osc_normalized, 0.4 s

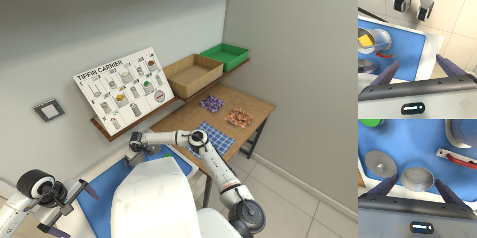R 664 -119 55, 33 9 -94, -27 96 0, 128. L 441 182 238, 0 -1 -100, -47 88 0, 128. Base. Camera 38 -4 900, 59 -43 -69, -62 -78 -5

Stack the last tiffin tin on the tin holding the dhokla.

[0.034, 0.007, -0.077, 0.000, 0.000, 0.000, -1.00, 0.000, 0.000, 0.000, 0.000, 0.000, 0.000, -1.00, 0.000, 0.000, 0.000]
